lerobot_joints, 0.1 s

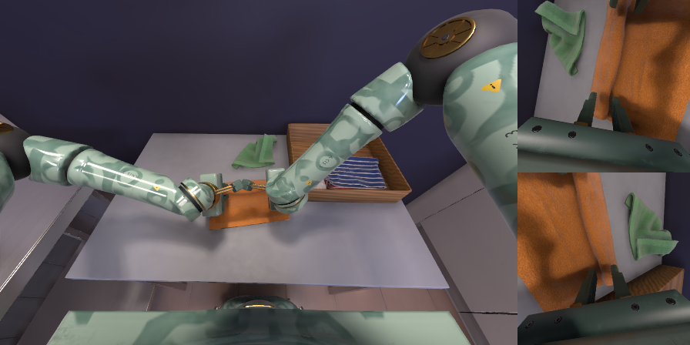R joints 115 0 -142 116 -158 63 30, 467 -40 853, 57 9 -81, 81 9 58, 26. L joints 93 35 -121 126 46 -80 49, 452 113 853, 59 -15 -80, -81 -8 -58, 27. Torso joints 309. Base. Head 0 52. Camera 153 0 1337, 61 0 -79, 0 -100 0
{"right_j1.pos": 115.3, "right_j2.pos": 0.5, "right_j3.pos": -142.4, "right_j4.pos": 115.7, "right_j5.pos": -158.4, "right_j6.pos": 62.8, "right_j7.pos": 29.6, "right_grip.pos": 24, "left_j1.pos": 93.0, "left_j2.pos": 35.4, "left_j3.pos": -121.3, "left_j4.pos": 126.3, "left_j5.pos": 46.3, "left_j6.pos": -79.6, "left_j7.pos": 48.9, "left_grip.pos": 24, "t1.pos": 308.9, "forward.pos": 0.0, "left.pos": 0.0, "turn_left.pos": 0.0, "pan.pos": 0.0, "tilt.pos": 52.0}

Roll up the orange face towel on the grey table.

{"right_j1.pos": 115.9, "right_j2.pos": 4.5, "right_j3.pos": -138.5, "right_j4.pos": 112.9, "right_j5.pos": -144.0, "right_j6.pos": 56.2, "right_j7.pos": 17.8, "right_grip.pos": 31, "left_j1.pos": 97.5, "left_j2.pos": 35.7, "left_j3.pos": -120.7, "left_j4.pos": 124.2, "left_j5.pos": 56.4, "left_j6.pos": -72.2, "left_j7.pos": 41.4, "left_grip.pos": 31, "t1.pos": 312.6, "forward.pos": 0.0, "left.pos": 0.0, "turn_left.pos": 0.0, "pan.pos": 0.1, "tilt.pos": 52.0}
